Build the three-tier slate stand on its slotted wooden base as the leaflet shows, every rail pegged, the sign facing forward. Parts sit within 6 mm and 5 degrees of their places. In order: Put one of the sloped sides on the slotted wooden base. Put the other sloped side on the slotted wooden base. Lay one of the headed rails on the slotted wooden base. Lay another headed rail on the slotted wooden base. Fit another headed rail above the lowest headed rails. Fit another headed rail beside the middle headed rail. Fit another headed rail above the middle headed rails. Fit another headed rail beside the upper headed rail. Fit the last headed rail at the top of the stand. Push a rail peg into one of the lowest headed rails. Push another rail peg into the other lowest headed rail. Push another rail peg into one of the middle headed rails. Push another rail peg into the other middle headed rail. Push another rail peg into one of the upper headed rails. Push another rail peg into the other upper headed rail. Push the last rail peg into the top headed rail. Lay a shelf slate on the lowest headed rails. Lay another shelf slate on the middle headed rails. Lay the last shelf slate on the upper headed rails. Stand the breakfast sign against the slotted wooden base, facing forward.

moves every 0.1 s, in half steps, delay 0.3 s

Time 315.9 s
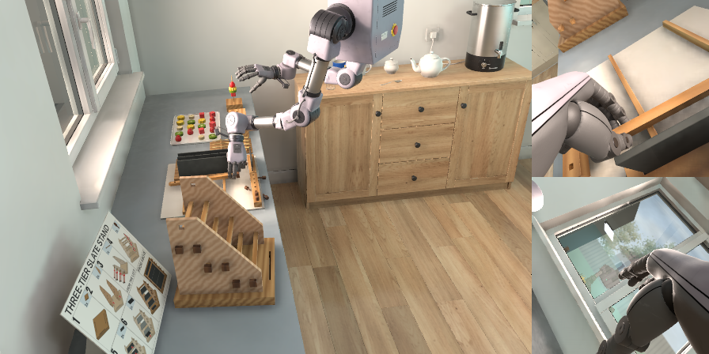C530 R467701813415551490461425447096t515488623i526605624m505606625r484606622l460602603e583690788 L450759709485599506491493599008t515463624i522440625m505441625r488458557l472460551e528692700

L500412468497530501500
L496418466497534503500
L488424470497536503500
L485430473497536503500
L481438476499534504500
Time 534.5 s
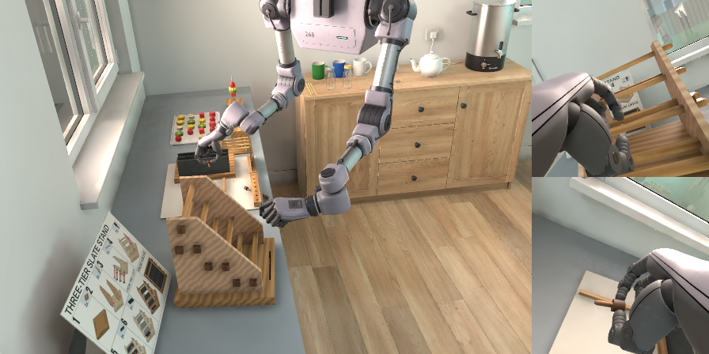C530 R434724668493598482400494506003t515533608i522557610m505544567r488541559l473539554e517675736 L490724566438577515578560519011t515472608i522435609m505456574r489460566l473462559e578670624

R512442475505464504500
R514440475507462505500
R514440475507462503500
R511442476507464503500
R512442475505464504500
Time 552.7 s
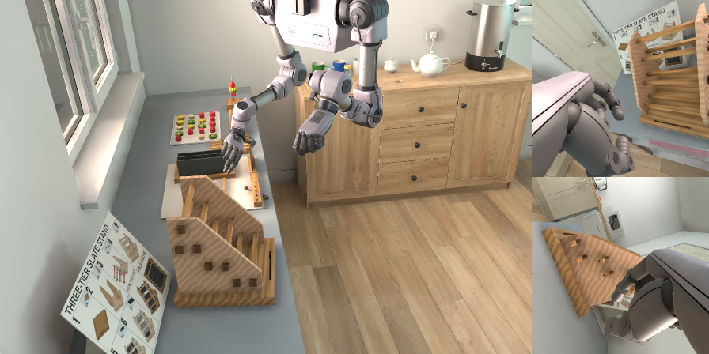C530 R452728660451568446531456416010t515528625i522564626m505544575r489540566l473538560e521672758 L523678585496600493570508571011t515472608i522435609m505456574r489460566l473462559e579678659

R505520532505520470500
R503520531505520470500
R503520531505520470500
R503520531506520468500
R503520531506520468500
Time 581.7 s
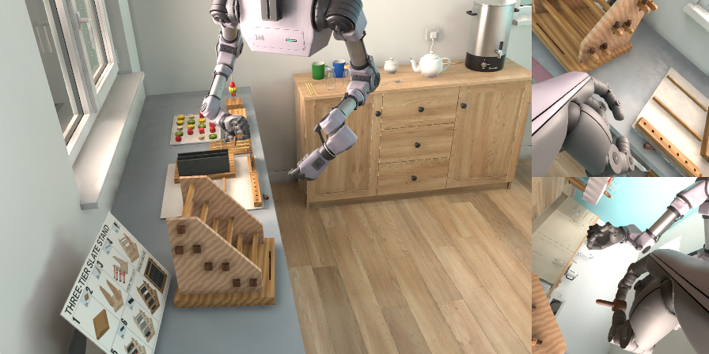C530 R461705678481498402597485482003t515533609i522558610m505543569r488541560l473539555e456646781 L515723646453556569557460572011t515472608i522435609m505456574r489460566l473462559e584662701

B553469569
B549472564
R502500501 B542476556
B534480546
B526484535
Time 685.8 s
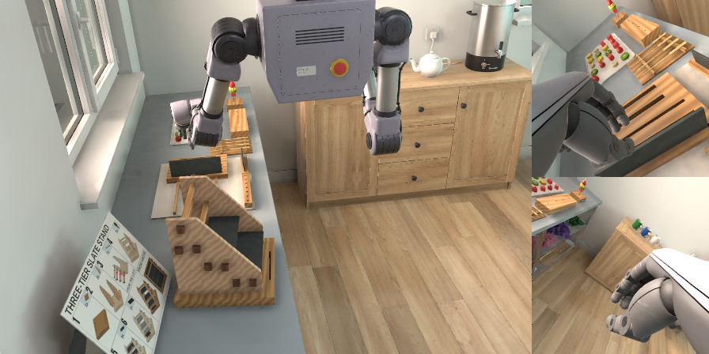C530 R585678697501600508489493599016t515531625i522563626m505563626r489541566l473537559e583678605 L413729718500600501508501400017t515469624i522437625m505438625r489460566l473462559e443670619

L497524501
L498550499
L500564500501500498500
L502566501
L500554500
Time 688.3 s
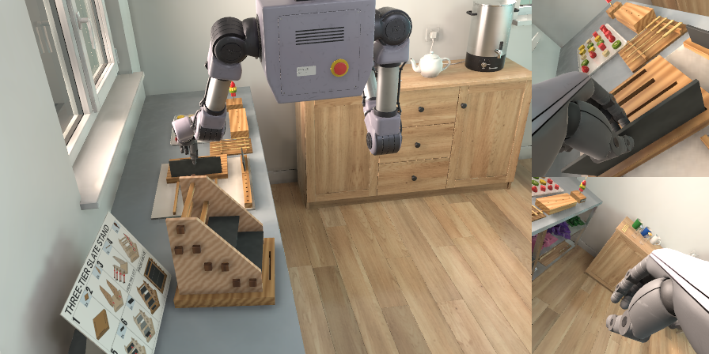C530 R585678697501600508489493599016t515531625i522563626m505563626r489541566l473537559e583678605 L412746718500600501508501400007t515466625i521443625m505445626r489460566l473462559e446668626

Lt502484494i499507497m500509495r500500499l500500499
Lt504468484i499514493m500517490r500500497l500500497
Lt507457474i498519489m500521486
Lt507459475m500521486r500500497
Li498521489m500523486r500500497l500500498
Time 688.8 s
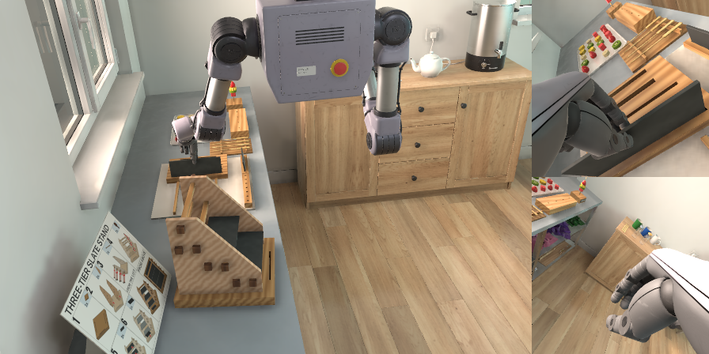C530 R585678697501600508489493599016t515531625i522563626m505563626r489541566l473537559e583678605 L412746718500600501508501400000t515463625i521447625m505447625r489460566l473462559e446668626

Lt507460476l500500498
Lr500500497l500500498
Lr500500497l500499498
hold
Lr500499498l500499498
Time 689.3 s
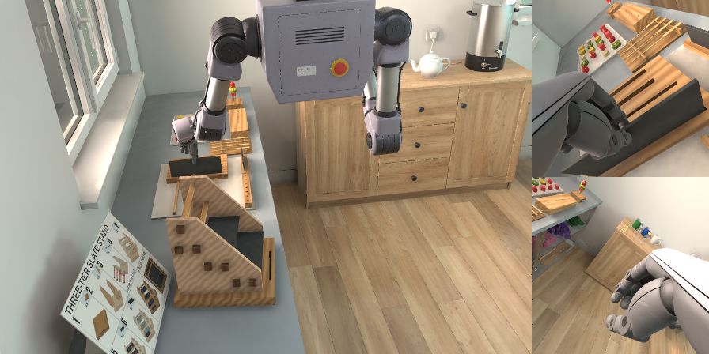C530 R585678697501600508489493599016t515531625i522563626m505563626r489541566l473537559e583678605 L412746718500600501508501400000t514461624i521447625m505447626r489460561l473462555e446668626

hold
L500496500
L500482500r500499499l500499499
L498464499498500499500
L497450492494504500500
L498442482489508502500m500523485r500499499l500499499
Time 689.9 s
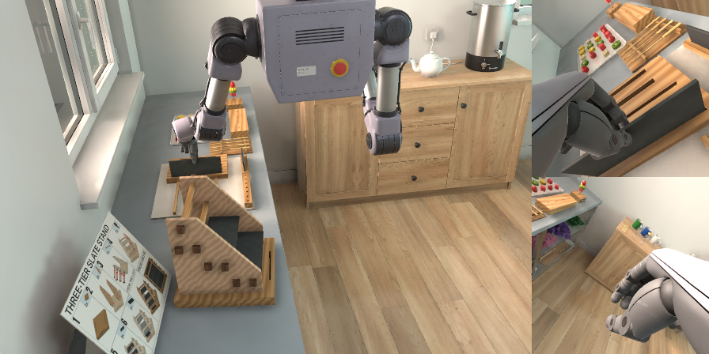C530 R585678697501600508489493599016t515531625i522563626m505563626r489541566l473537559e583678605 L412746718500600501508501400000t514461624i521447625m505447626r488459558l473461552e446668626

L498454465483514504500
L499472452477520504500
L498482448475524503500
L498482450474524505500
L498484448474524507500
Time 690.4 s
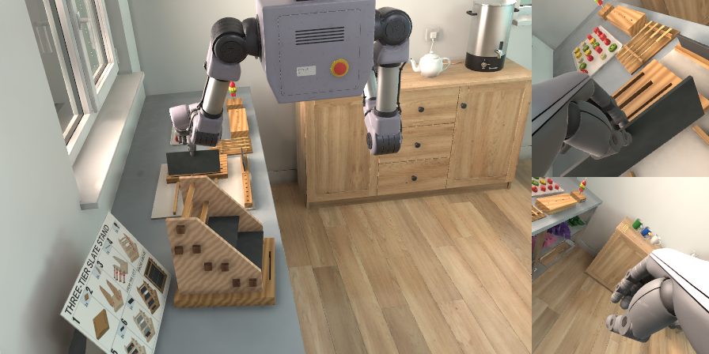C530 R585678697501600508489493599016t515531625i522563626m505563626r489541566l473537559e583678605 L412734712498600492500492400000t515461624i521447625m505448626r488458556l472460551e443670619

L499484446476524508500
L497484452477522509500
L499488463482518508500
L500492478488512504500
L501496492
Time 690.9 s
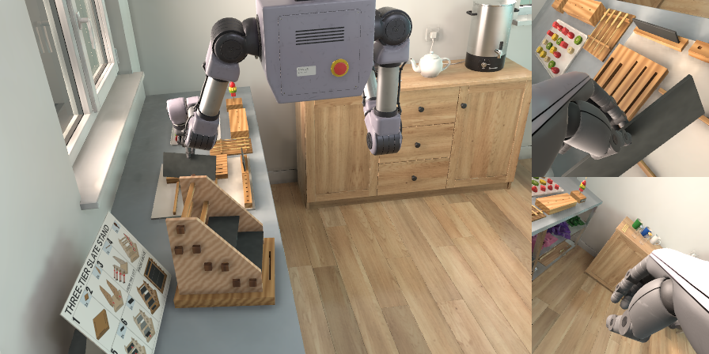C530 R585678697501600508489493599016t515531625i522563626m505563626r489541566l473537559e583678605 L412730697488595472480470407000t515461624i521447625m505448626r488457556l472460551e440670614

hold
hold
hold
B496496500
B491490500
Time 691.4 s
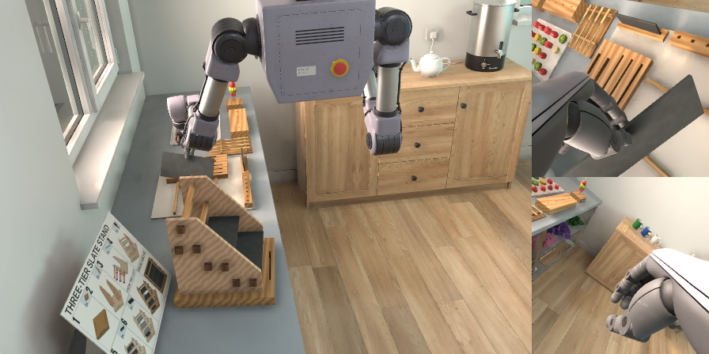C530 R585678697501600508489493599016t515531625i522563626m505563626r489541566l473537559e583678605 L411729693483593466475463411000t515461624i521447625m505448626r488457556l472460551e439670613

B484481500
B478473499
B472467499
B466461499
B463457499
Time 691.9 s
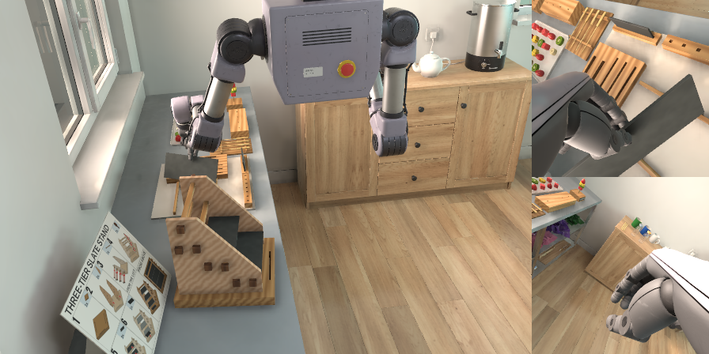C530 R589678694501600508489493599016t515531625i522563626m505563626r489541566l473537559e587678602 L415729690483593466475463411000t515461624i521447625m505448626r488457556l472460551e444670610

B459452498
B456448498
B456448498
B455446499
B456448499
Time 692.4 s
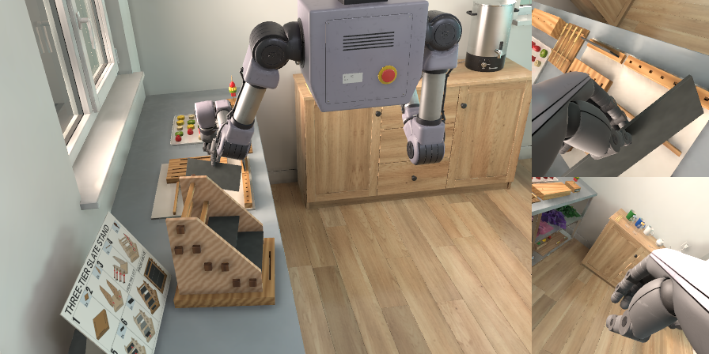C530 R616678676501600507490493599016t515531625i522563626m505563626r489541566l473537559e610678586 L442729673483593466474463411000t515461624i521447625m505448626r488457556l472460551e467670595

B458450499
B460452498
B464457499
B467461499
B471467499
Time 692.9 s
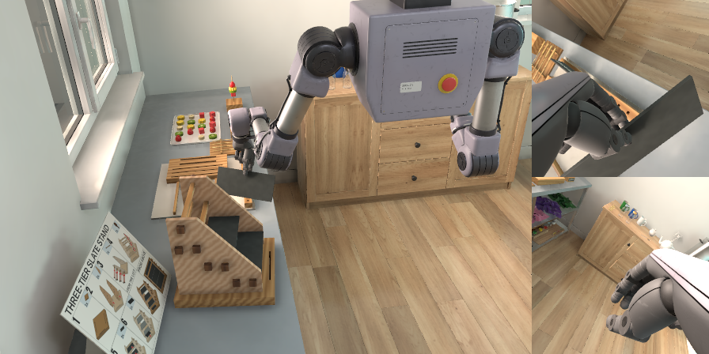C530 R647678655501600507490493599016t515531625i522563626m505563626r489541566l473537559e641678565 L473729653483593466474463411000t515461624i521447625m505448626r488457556l472460551e497670575

B477473499
B484481499
B491489500
hold
hold
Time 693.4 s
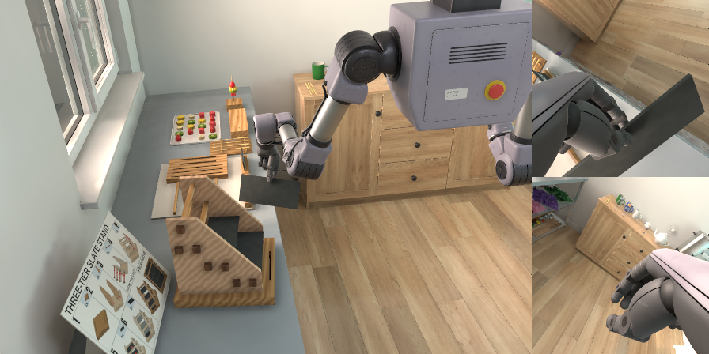C530 R667678642501600507491493599016t515531625i522563626m505563626r489541566l473537559e662678550 L493729639483592466473463411000t515461624i521447625m505448626r488457556l472460551e518670561

hold
hold
hold
hold
L507486481492508503500
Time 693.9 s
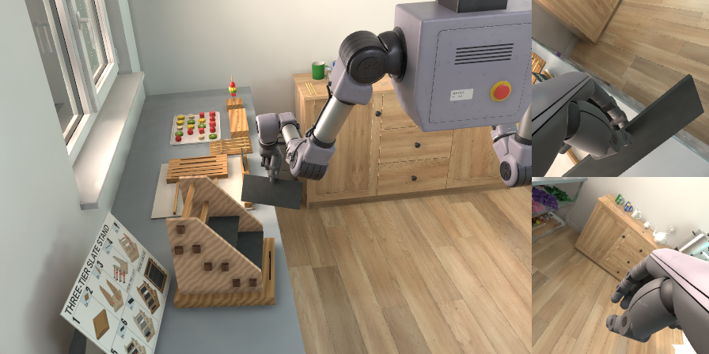C530 R668678641501600508491493599016t515531625i522563626m505563626r489541566l473537559e665678549 L494729639483593466473463411000t515461624i521447625m505448626r488457556l472460551e521670559

L516472463486516510500
L521464450480522514500i498523488
L522462442477524515500
L521462440476526517500
L519464439476526519500
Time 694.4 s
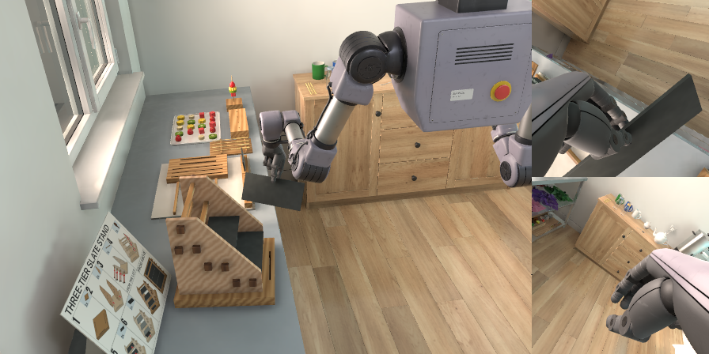C530 R668678641501600507491493599016t515531625i522563626m505563626r489541566l473537559e665678549 L496725633476589462469456416000t515461624i521447625m505448625r488457556l472460551e522671557

L517466438476526519500
L514470437478526519500
L509474437479526522500
L509476437481526523500
L506478438481526523500
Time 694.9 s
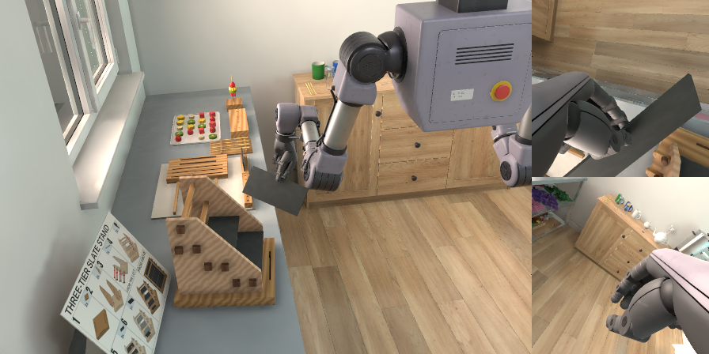C530 R668678641501600508491493599016t515531625i522563626m505563626r489541566l473537559e665678549 L501715617453575454460435435000t515461624i521447625m505448625r488457556l472460551e530675550

L503482437483526523500
L500484438484526526500
L499488435484526526500
L496490437486526527500
L492492437487526527500
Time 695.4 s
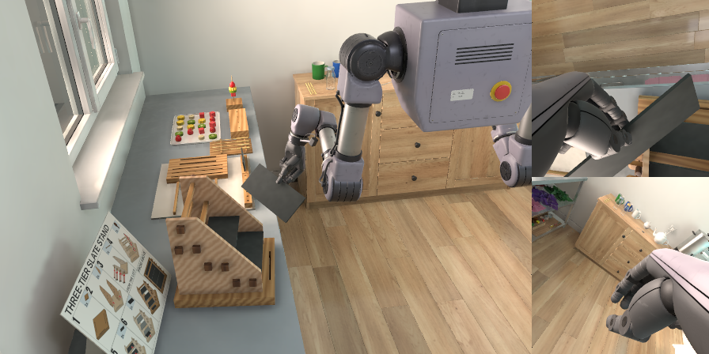C530 R668678641501600508491493599016t515531625i522563626m505563626r489541566l473537559e665678549 L501709600429556458462419456000t515461624i521447625m505448625r488457556l472460551e542678540

L488494436489526528500
L486498435491526529500
L484500436493526529500
L481504437494526528500
L477506436496526528500
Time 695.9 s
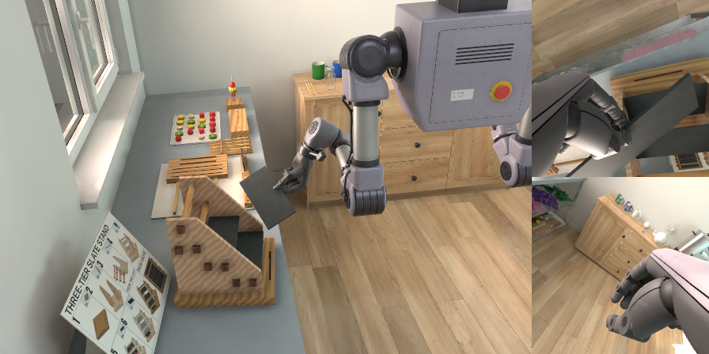C530 R668678641501600507491493599016t515531625i522563626m505563626r489541566l473537559e665678549 L499706584409532473474407474000t515461624i521447625m505448625r488457556l472460551e554677521

L475508437496524528500
L475508441497522525500
L479508454498520521500
L487504473499512513500
L495502490
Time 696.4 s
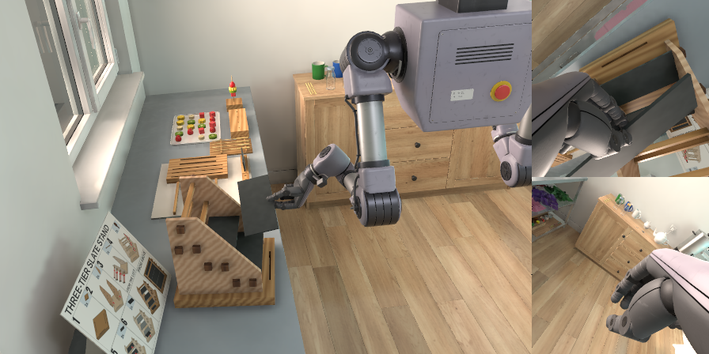C530 R668678640501600507491493599016t515531625i522563626m505563626r489541566l473537559e665678549 L493707568400507494494402482000t515461624i521447625m505448625r488457556l472460551e556667496

hold
hold
hold
L500498500501500503500
L493500502497500501500
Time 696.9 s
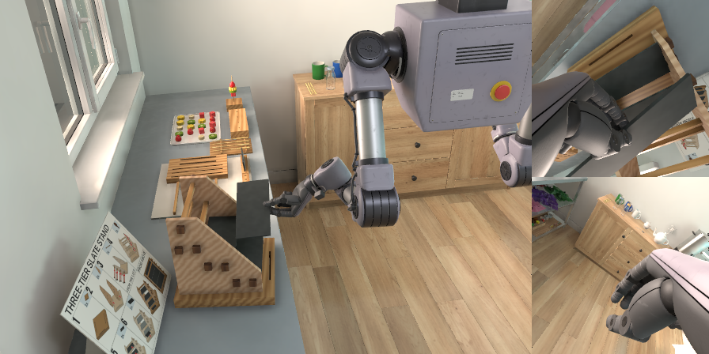C530 R668678641501600508491493599016t515531625i522563626m505563626r489541566l473537559e665678549 L490708563400500501499402483000t515461624i521447625m505448625r488457556l472460551e553661488

L482502502490502498500
L466500504487502495500
L455500504487502495500
L447498503
L442498501
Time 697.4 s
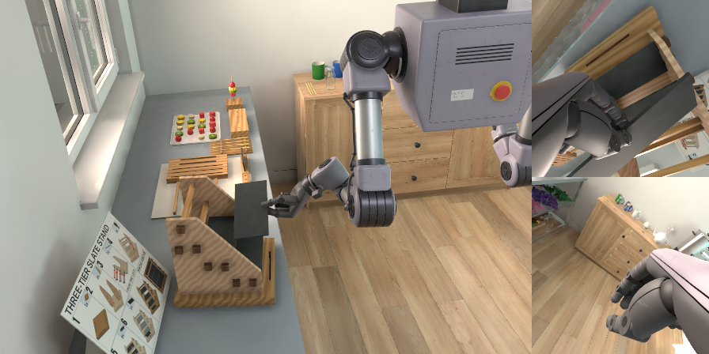C530 R668678641501600508491493599016t515531625i522563626m505563626r489541566l473537559e665678549 L488708563400501502498401487000t515461624i521447625m505448625r488457556l472460551e551662488

L438498500498500499500
L435500501
L435502503496500500500
L435508503489498502500
L433512502484498502500
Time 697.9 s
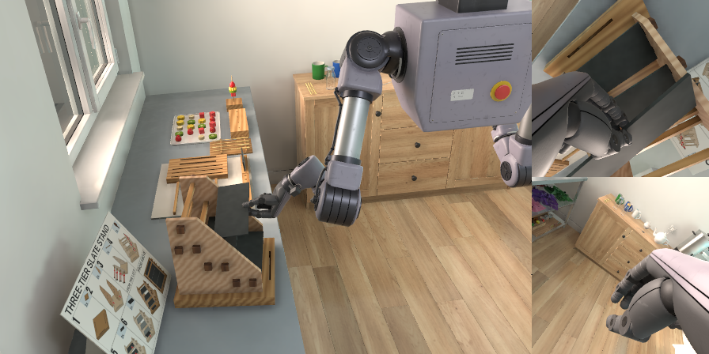C530 R668678641501600507491493599016t515531625i522563626m505563626r489541566l473537559e665678549 L475708564400504503496400492000t515461624i521447625m505448625r488457556l472460551e532660489

L432516504480498501500
L432518504481498499500
L438518504483498500500
L447516503487498501500t506460477m500521487
L465518502492500503500
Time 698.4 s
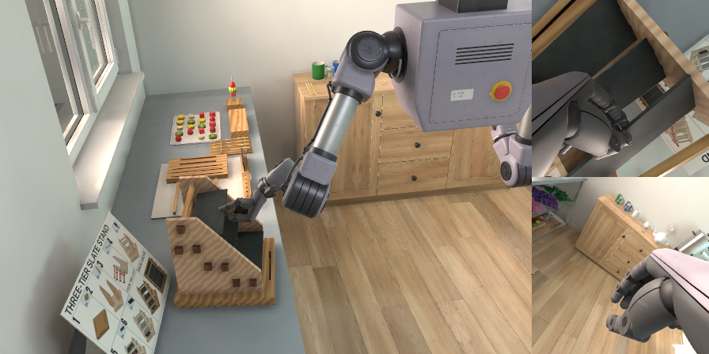C530 R668678641501600508491493599016t515531625i522563626m505563626r489541566l473537559e665678549 L455711565400504501497400505000t515461624i521447625m505449625r488457556l472460551e515656495

L480520501499500504500
L492522499502500507500
L497516501502500507500
hold
hold
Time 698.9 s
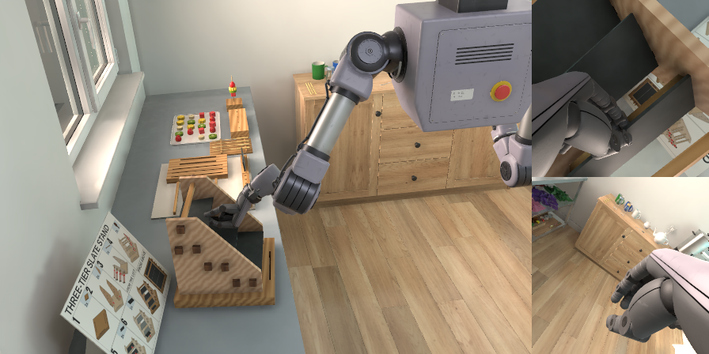C530 R668678641501600508491493599016t515531625i522563626m505563626r489541566l473537559e665678549 L445716565400502500498401513000t515461624i521447625m505449625r488457556l472460551e510658502

L498500499
hold
Lt503477491i499511495m500510495
Lt500499500i500500501m500500501
Lt500501500i500499500m500499500
hold
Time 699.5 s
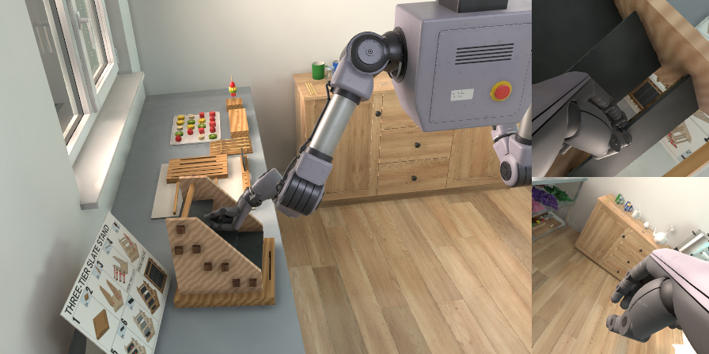C530 R668678641501600508491493599016t515531625i522563626m505563626r489541566l473537559e665678549 L445718565400499500501401512000t515462624i521448625m505449625r488457556l472460551e512660503

Lt500499499i500499499m500498499
Lt500500499i500499500m500498500
Lt500504499i500495500m500494500
Lt500507500i501490500m500489500r500502505l500501504
Lt500505500i501489500m500488500r500503506
